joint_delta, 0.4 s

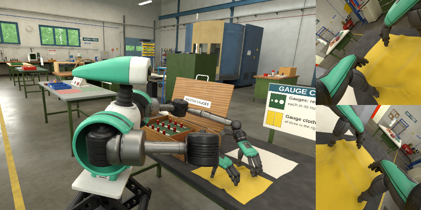R joints 100 0 -107 90 -127 91 -62, 496 88 27, 10 -3 -99, 92 -38 10, 94, tips 15 -7 124, 21 101 126, 4 101 125, -13 102 122, -28 101 104. L joints 90 44 -92 68 123 -52 -59, 622 178 27, 4 -10 -99, -39 91 -10, 94, tips 15 8 124, 21 -101 126, 4 -101 126, -13 -102 122, -28 -101 104. Torso joints 228. Base. Camera 257 -743 573, -9 96 -25, 99 10 3

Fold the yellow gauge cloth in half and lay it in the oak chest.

R492499497494499492501500t500500500i500500500m500500500r500500500l500500500 L493495499495495503499499t500500500i500500500m500500500r500500500l500501500 B500500500
